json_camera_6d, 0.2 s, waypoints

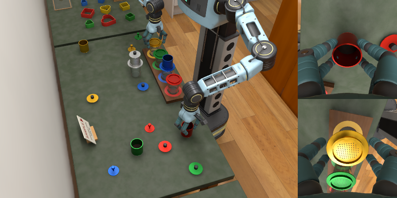R 31 -310 1657, 0 67 74, 89 -34 31, 76, tips 19 -46 131, 19 46 131, -19 46 131, -19 -45 131. L 167 122 1325, 0 67 75, -78 46 -42, 33, tips 19 24 130, 19 -25 131, -19 -26 131, -19 25 131. Base. Camera 1128, 0 -67 -74
{"right": {"position": [0.031, -0.310, 1.657], "rotation": [-0.465, -0.657, 0.593, 0.885, -0.344, 0.312], "gripper": 0.076, "thumb": [0.019, -0.046, 0.131], "index": [0.019, 0.046, 0.131], "middle": [-0.019, 0.046, 0.131], "ring": [-0.019, -0.045, 0.131]}, "left": {"position": [0.167, 0.122, 1.325], "rotation": [0.625, 0.583, -0.519, -0.781, 0.464, -0.419], "gripper": 0.033, "thumb": [0.019, 0.024, 0.130], "index": [0.019, -0.025, 0.131], "middle": [-0.019, -0.026, 0.131], "ring": [-0.019, 0.025, 0.131]}, "base": [0.000, 0.000, 0.000]}

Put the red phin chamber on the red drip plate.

{"right": {"position": [0.027, -0.321, 1.647], "rotation": [-0.464, -0.657, 0.594, 0.886, -0.344, 0.312], "gripper": 0.081, "thumb": [0.019, -0.049, 0.131], "index": [0.019, 0.048, 0.131], "middle": [-0.019, 0.048, 0.131], "ring": [-0.019, -0.048, 0.131]}, "left": {"position": [0.161, 0.085, 1.333], "rotation": [0.614, 0.591, -0.524, -0.790, 0.457, -0.409], "gripper": 0.018, "thumb": [0.019, 0.012, 0.127], "index": [0.019, -0.006, 0.125], "middle": [-0.019, -0.006, 0.125], "ring": [-0.019, 0.006, 0.125]}, "base": [0.000, 0.000, 0.000]}
